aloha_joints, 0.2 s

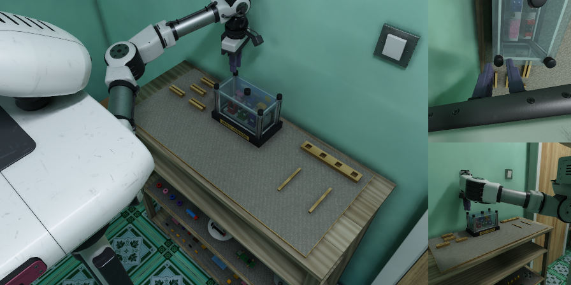R joints -54 101 82 74 -98 -100 53, 819 166 182, 0 1 -100, -96 -27 0, 23. Torso joints 606. Base. Camera 65 -507 946, 45 48 -75, 70 -72 -4
[-0.935, 1.755, 1.439, 1.293, -1.704, -1.751, 0.917, 0.21, 0.606, 0.000, 0.000, 0.000]

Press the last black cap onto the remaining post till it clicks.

[-0.986, 1.797, 1.405, 1.358, -1.751, -1.782, 0.889, 0.21, 0.608, 0.000, 0.000, 0.000]
